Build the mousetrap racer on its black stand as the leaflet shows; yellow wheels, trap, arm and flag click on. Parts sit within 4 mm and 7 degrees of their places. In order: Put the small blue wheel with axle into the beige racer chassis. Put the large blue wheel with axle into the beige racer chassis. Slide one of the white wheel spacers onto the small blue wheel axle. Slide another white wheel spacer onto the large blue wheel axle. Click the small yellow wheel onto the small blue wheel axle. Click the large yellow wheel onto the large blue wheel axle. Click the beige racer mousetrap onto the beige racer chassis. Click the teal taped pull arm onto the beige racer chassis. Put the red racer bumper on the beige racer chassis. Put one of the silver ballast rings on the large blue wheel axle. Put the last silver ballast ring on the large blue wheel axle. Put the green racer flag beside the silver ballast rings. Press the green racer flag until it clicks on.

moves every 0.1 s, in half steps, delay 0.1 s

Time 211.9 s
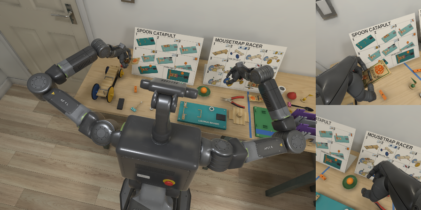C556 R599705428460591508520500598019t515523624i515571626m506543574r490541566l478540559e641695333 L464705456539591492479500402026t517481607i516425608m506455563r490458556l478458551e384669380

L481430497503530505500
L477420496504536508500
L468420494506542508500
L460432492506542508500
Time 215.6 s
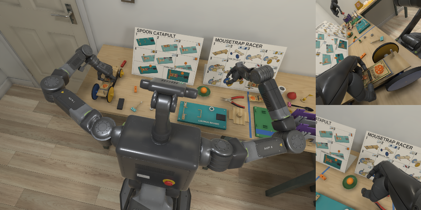C556 R599705428460591508520500598019t515523624i515571626m506543574r490541566l478540559e641695333 L428741450500600495402501519026t517481607i516425608m506455563r490458556l478458551e388682388

Lt500498500i501502500
Lt500501500i500499500r500501500
Lt499502500i500499500r500501500
Lt500502501i500498500
Lt500503502i500498500
Lt500503503i499497501
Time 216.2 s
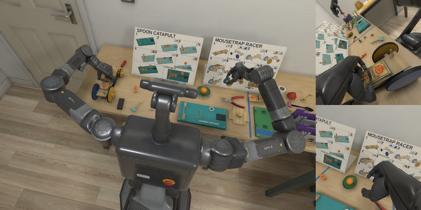C556 R599705428460591508520500598019t515523624i515571626m506543574r490541566l478540559e641695333 L428741450500600495402501519029t516483607i516423608m506455563r490458556l478458551e388682388

Lt500504503
Li499499500
Lt500504502
Lt500501499i501503499m500501512r500501510l501503509
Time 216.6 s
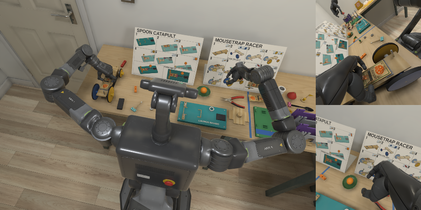C556 R599705427460591508520500598019t515523624i515571626m506543574r490541566l478540559e641695333 L428741450500600495402501519031t516484609i516421609m506455563r490458556l478458551e388681388

L496494489501500498500t500497498i501505499
L494486479504502498500
L493482468508502499500t500499499i500501500
L494488464508502499500t500497499i500502499m500500499r500500499l500500499
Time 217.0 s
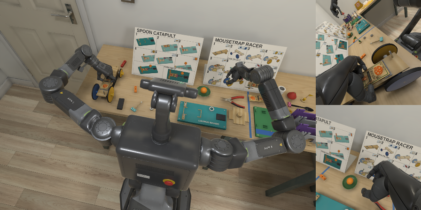C556 R599705428460591508520500598019t515523624i515571626m506543574r490541566l478540559e641695333 L427740449500600496402501519027t516482607i516425607m506457574r490460565l479461559e386681386

L496494473t500496499i500504499m500500497r500500497l500500498
L499496489t501495499i501505499l501500497
Lt500501500i500499501m500500501r500500502l500500501
Lt501500500i500501501
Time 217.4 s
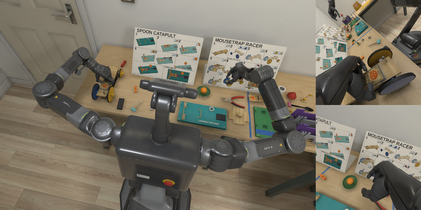C556 R599705427460591508520500598019t515523624i515571626m506543574r490541566l478540559e641695333 L427738444500600500402500520021t516479606i517428607m506456572r490460563l479461558e382682380

Lt500498500i500504501
Li500505500
Lt500496500i500505500
Lt501496500i501505500
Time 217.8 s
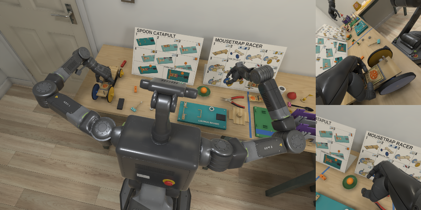C556 R599705428460591508520500598019t515523624i515571626m506543574r490541566l478540559e641695333 L427739444500600500402501520018t517477606i517431608m506456574r490460566l478461559e382682380

Li501505500
Li501505500
Lt500497500i500505500
Lt500497500i500505500
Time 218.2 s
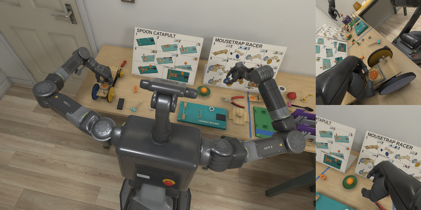C556 R599705428460591508520500598019t515523624i515571626m506543574r490541566l478540559e641695333 L427739444500600500402501520012t518473606i518437608m506456574r490460566l478461559e382682380

Lt500496500i500505500
Lt500496500i501505500
Lt500496500i501505500
Lt500496500i501505500
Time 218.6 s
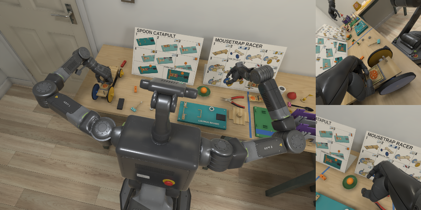C556 R599705428460591508520500598019t515523624i515571626m506543574r490541566l478540559e641695333 L427739444500600500402501520005t517469606i518442608m506456574r490460566l478461559e382682380

Lt500496500i500505500
Lt500496500
hold
L500498497t500497500
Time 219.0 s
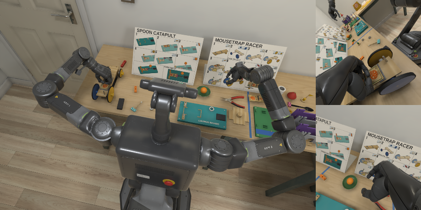C556 R599705428460591508520500598019t515523624i515571626m506543574r490541566l478540559e641695333 L427739444500600500402501520000t517464607i519448608m506456574r490460566l478461559e382682380

L500504497t500497500
L500508497t500496500
L498510499t500495500
L498510499t500499499i500502499
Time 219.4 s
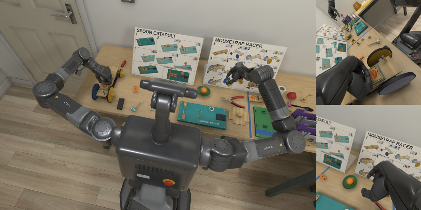C556 R599705428460591508520500598019t515523624i515571626m506543574r490541566l478540559e641695333 L427739444501600500402501520000t517461607i519448608m506456574r490460566l478461559e382682380

L498514499t501496497i501505497m500500499r500500498l501500499
L497518500t501494496i501508496m500500497r500500497l501500497
L497520500t501492495i501507496
L494524500500500503500m500500497r500500497
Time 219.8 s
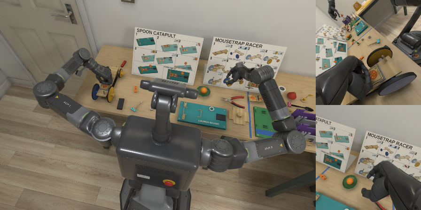C556 R599705427460591508520500598019t515523624i515571626m506543574r490541566l478540559e641695333 L427740444501600500402501520000t518460606i519449606m506457573r490460565l479461558e383682381

L494528500t501493496m500500497r500500497l501499497
L493528499m500500497
L494528498m500500497r500500497
Lt501493498m500500497r500500497l500500498
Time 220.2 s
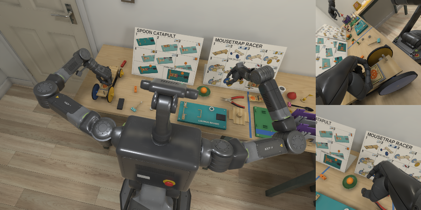C556 R599705427460591508520500598019t515523624i515571626m506543574r490541566l478540559e641695333 L427740445501600501402501520000t518460604i522451605m506456569r490460561l479460555e383682381

Li499505499m500500497l500500498
Lm500500497r500499497l500500498
Li498505499m500500497l500499498
L491520495t501494499i497504500m500500499r500499499l500499500
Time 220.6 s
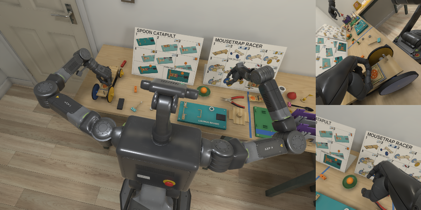C556 R599705427460591508520500598019t515523624i515571626m506543574r490541566l478540559e641695333 L427741445501600501402501520000t518460604i523451604m506456565r490460558l479460553e383682381

L491508495t501500500i497499501m500500504r500500502l500500502
L493492499t501505502i496491503m500501507r500501506l501501506
L499474504t501512502i497484502m500501508l500501504
L502450501t499517501i497478501m500500506l500501503
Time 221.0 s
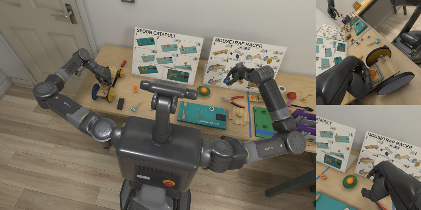C556 R599705427460591508520500598019t515523624i515571626m506543574r490541566l478540559e641695333 L426740444500600500402500520000t518461605i520449606m506457568r490459560l479460554e382682380

L503430497t499515500i498482500m500500502r500500502l500500502e498478496
L502430494t499511500m500499502r500500502
L502444494t499505500i499496500l500500502
L501466496r500500502
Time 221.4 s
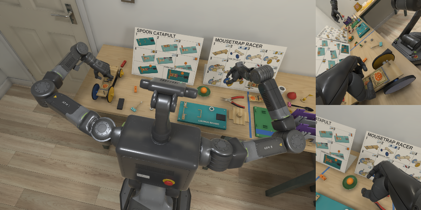C556 R599705428460591508520500598019t515523624i515571626m506543574r490541566l478540559e641695333 L426729445500600500402500520022t517479606i517426607m506457573r490460564l479461558e382679380

L500484500l500500501
hold
hold
hold
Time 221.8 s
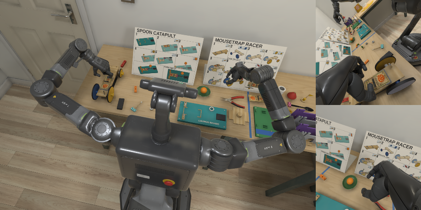C556 R599705428460591508520500598019t515523624i515571626m506543574r490541566l478540559e641695333 L427725444500600500402500520025t516481606i516425607m506456574r490460566l478461559e382678380

hold
L500498497
L501498496
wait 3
L517498486500504500500t500502500i500498500
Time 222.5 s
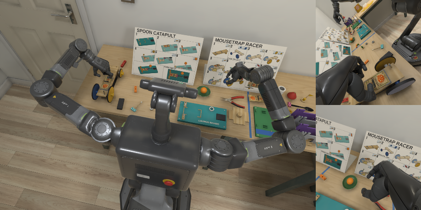C556 R599705428460591508520500598019t515523624i515571626m506543574r490541566l478540559e641695333 L427725444500600500402500520025t516481606i516425607m506456574r490460566l478461559e382678380

L536498473500510500500
L560498457500514500500
L578498445500518500500
L588498436500522500500
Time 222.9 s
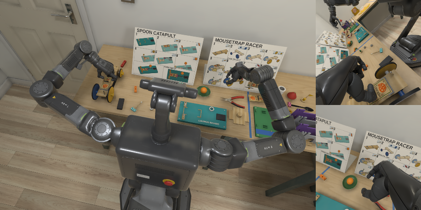C556 R599705428460591508520500598019t515523624i515571626m506543574r490541566l478540559e641695333 L435725439500600500404500527027t516482606i516423607m506456574r490460566l478461559e382679379

L589496434500522500500e507492511
L591498433498522499500e508488512
L589502434500522497500e514490520
L587520437500524497500e519494527
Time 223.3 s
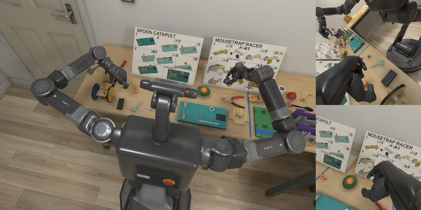C556 R599705428460591508520500598019t515523624i515571626m506543574r490541566l478540559e641695333 L453725426500600500409500541027t516482606i516423607m506456574r490460566l478461559e383677381

L579540444500524500500
L563564453500522500500
L549576463500520500500
L533566476500516497500
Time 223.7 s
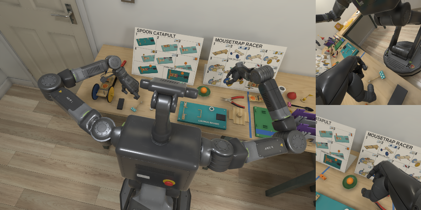C556 R599705427460591508520500598019t515523624i515571626m506543574r490541566l478540559e641694333 L468734416499600500417499555027t516482606i516423607m506456574r490460566l478461559e388677387

L523548482500512497500
L509526489
L502508494500502500500
hold
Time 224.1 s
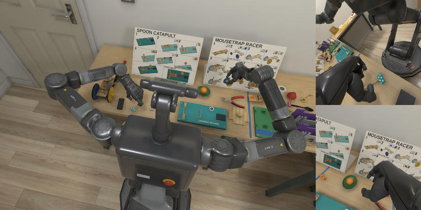C556 R599705428460591508520500598019t515523624i515571626m506543574r490541566l478540559e641694333 L472743413500600500421500561027t516482606i516423607m506456574r490460566l478461559e391681391

hold
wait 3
L497498500
hold
hold
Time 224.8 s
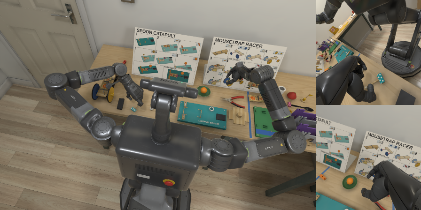C556 R599705428460591508520500598019t515523624i515571626m506543574r490541566l478540559e641694333 L472743413500600500421500561027t516482606i516423607m506456574r490460566l478461559e391681391

hold
L495520491
L490540484e494508495
L487560481e494514495
L490562487e498520499
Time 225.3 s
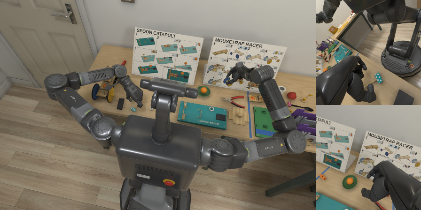C556 R599705428460591508520500598019t515523624i515571626m506543574r490541566l478540559e641694333 L471747412500600500421500561027t516482606i516423607m506456574r490460566l478461559e390682391

L493554489e500518500
L497538495
L500520497
hold
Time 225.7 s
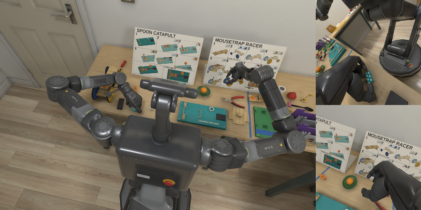C556 R599705428460591508520500598019t515523624i515571626m506543574r490541566l478540559e641695333 L470757410500600500421500561027t516482606i516423607m506456574r490460566l478461559e390685391

hold
Lt500498500i500502500
Lt501492500i501508501
Lt501488500i501511501
Li501511501
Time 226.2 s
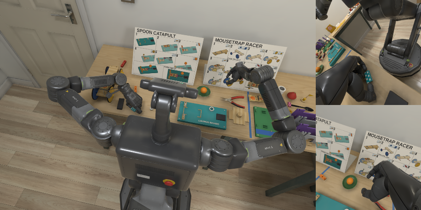C556 R599705428460591508520500598019t515523624i515571626m506543574r490541566l478540559e641695333 L470758410500600500421500561024t516480606i517426607m506456574r490460566l478461559e390686391

Lt501497500i499500500
Lt500503499i501502499m500500499r500500499
Lt500499498i501505497m500500497r500500497l501500497
Lt499497498i501507497
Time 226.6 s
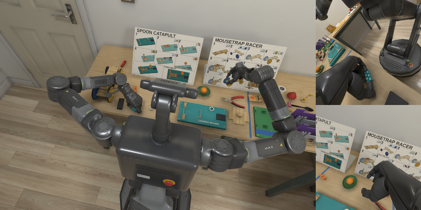C556 R599705427460591508520500598019t515523624i515571626m506543574r490541566l478540559e641695333 L470758410500600500421500561018t517476607i517430608m506456574r490460566l478461559e390686391

L498498499m500500497r500500497
L498490499t500493498i501508498m500500497r500500497l501500498
L498478499m500500497l500500498
L498464499m500500497r500500497l500500498
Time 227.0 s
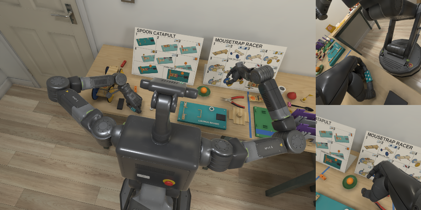C556 R599705428460591508520500598019t515523624i515571626m506543574r490541566l478540559e641695333 L470758410500600500421500561017t517476606i517432607m506456570r491460562l479461556e390685391

L500454497i502509497m500500497r500500497l500500498
L501442498
L501434498m500500497r499499498l500499498
L498442499
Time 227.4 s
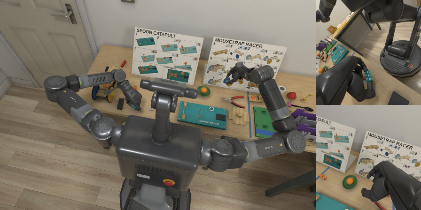C556 R599705428460591508520500598019t515523624i515571626m506543574r490541566l478540559e641695333 L470750410500600500421500561017t517476606i518432608m506456567r491460559l479461553e389683390

L498458499e498484496
L498476499t501494498m500499498r500499499l500499499e497486497
hold
hold
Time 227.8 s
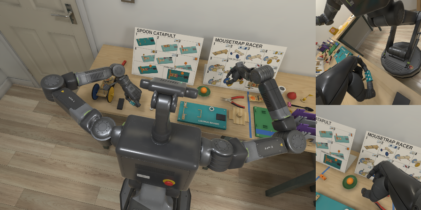C556 R599705428460591508520500598019t515523624i515571626m506543574r490541566l478540559e641694333 L470741410500600500421500561017t517475606i518432608m506456564r490459558l479459552e388680389

Lr500499499l500499499
hold
L493494505500498500500
L483484520500494500500
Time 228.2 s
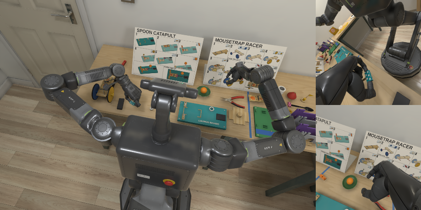C556 R599705428460591508520500598019t515523624i515571626m506543574r490541566l478540559e641695333 L470741410500600500421500561017t517475606i518432608m506455563r490458556l478458551e388680389

L467474540501488498500
L450466560501482498500
L438470573501480498500
L432482581500478500500
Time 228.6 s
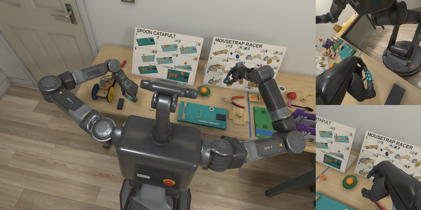C556 R599705428460591508520500598019t515523624i515571626m506543574r490541566l478540559e641695333 L464737417501600500416501555017t517475606i518432608m506455563r490458556l478458551e386680386

L429494587500478500500e500498500
L428498589500478500500e503494503
L429498587501478498500
L428498586500478500500
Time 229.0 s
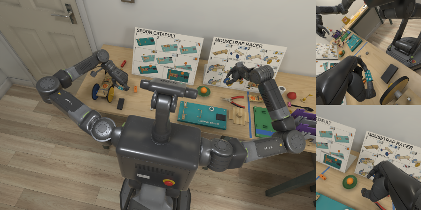C556 R599705428460591508520500598019t515523624i515571626m506543574r490541566l478540559e641695333 L450735434502600500409502542017t517475606i518432608m506455563r490458556l478458551e386679385

L429498584500478500500
L433498582500478500500
L442498572501480498500
L458498553503486500500
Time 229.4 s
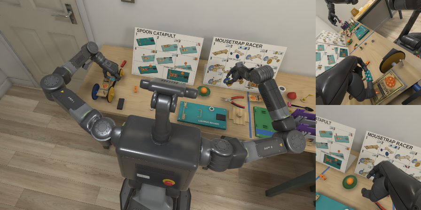C556 R599705428460591508520500598019t515523624i515571626m506543574r490541566l478540559e641695333 L436735451503600500404503527017t517475606i518432608m506455563r490458556l478458551e389680389

L473496532502492501500
L488496514
hold
L500498497502500501500
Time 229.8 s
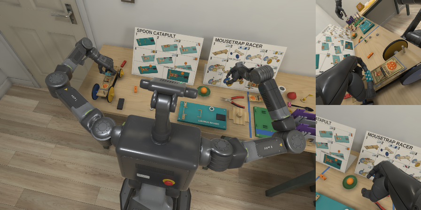C556 R599705428460591508520500598019t515523624i515571626m506543574r490541566l478540559e641695333 L429734459503600500402503521017t517475606i518432608m506455563r490458556l478458551e392681393

hold
hold
L500512500501500498500e502498501
L500524500
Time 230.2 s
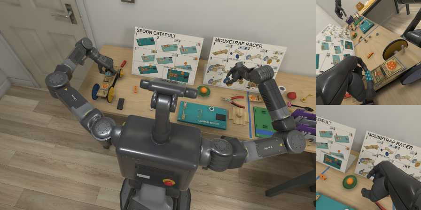C556 R599705428460591508520500598019t515523624i515571626m506543574r490541566l478540559e641695333 L429735459503600501402502521017t517475606i518432608m506455563r490458556l478458551e392681393

L500524500501500498500
L501516498
hold
hold
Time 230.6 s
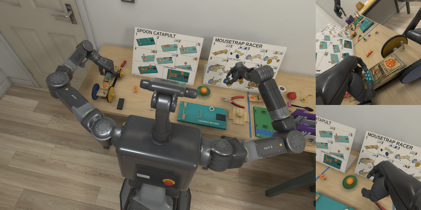C556 R599705428460591508520500598019t515523624i515571626m506543574r490541566l478540559e641695333 L429739460504600501402503521017t517475606i518432608m506455563r490458556l478458551e392682393

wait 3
Lt500497499i500505498
Lt500501500i500501500
Li500499500
Lt500502500i501499500
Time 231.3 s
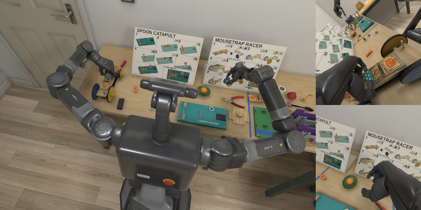C556 R599705428460591508520500598019t515523624i515571626m506543574r490541566l478540559e641695333 L430739459504600501402503521018t517476606i517431608m506455563r490458556l478458551e392682393

Lt500502500i500498500
Lt500503500i500497500
Lt499503500i499496500
hold
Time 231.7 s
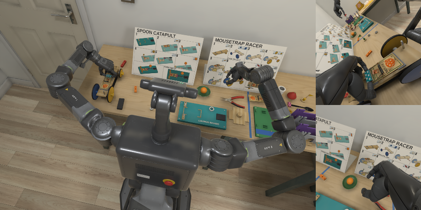C556 R599705428460591508520500598019t515523624i515571626m506543574r490541566l478540559e641695333 L429739459504600501402503521021t517478606i518429608m506455563r490458556l478458551e392682393

Lm500500501
Lm500501505r500502503l500500503
L501494498m500500506r500502506l501502505
L501486498i500501499m500500506r500501505l501503505
